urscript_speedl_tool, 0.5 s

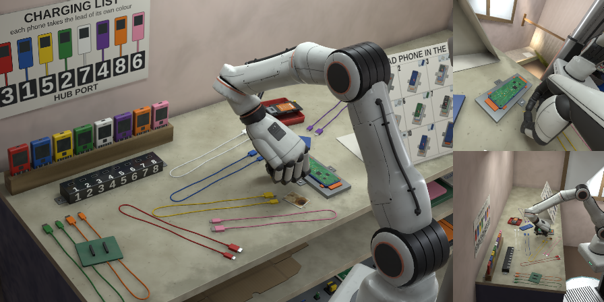R 242 1122 1530, 13 98 17, 80 1 -60, 0, tips 25 54 155, 27 75 157, 9 62 98, -14 58 87, -31 57 78. Camera 1139, 5 57 82, 100 -8 0

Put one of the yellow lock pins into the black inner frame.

speedl(in_tool([0.023, 0.001, -0.004, 0.00, -0.61, 0.25]), a=5)
rq_move(255)
set_thumb([0.000, 0.000, 0.000])
set_index([0.000, 0.000, 0.000])
set_middle([0.000, 0.000, 0.000])
set_ring([0.000, 0.000, 0.000])
set_little([0.000, 0.000, 0.000])
